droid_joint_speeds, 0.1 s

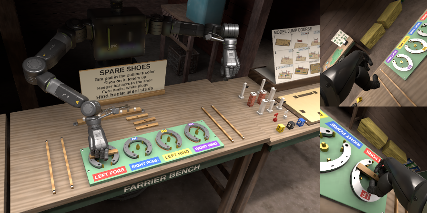R joints 71 46 -93 88 43 -49 61, 564 -240 29, 0 0 -100, 100 1 0, 14, tips 18 26 107, 17 66 108, 7 44 70, -10 41 62, -22 39 57. L joints 81 65 -60 91 84 -75 4, 523 366 302, 0 -1 -100, -94 34 0, 19, tips 17 -23 107, 17 -71 108, 6 -44 74, -10 -40 66, -22 -39 59. Torso joints 379. Base. Camera 1396 -405 920, -72 37 -59, 40 91 7

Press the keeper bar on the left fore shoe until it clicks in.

[0.00, 0.00, 0.00, 0.00, 0.00, 0.00, 0.00, 0.86, 0.000, 0.000, 0.000, 0.000, 0.000, 0.000, 0.000, 0.000, 0.000, 0.000, 0.000, 0.000, 0.000, 0.000, 0.000, 0.00, 0.00, 0.00, 0.00, 0.00, 0.00, 0.00, 0.80, 0.000, 0.000, 0.000, 0.000, 0.000, 0.000, 0.000, 0.000, 0.000, 0.000, 0.000, 0.000, 0.000, 0.000, 0.000, 0.000, 0.000, 0.000, 0.00]
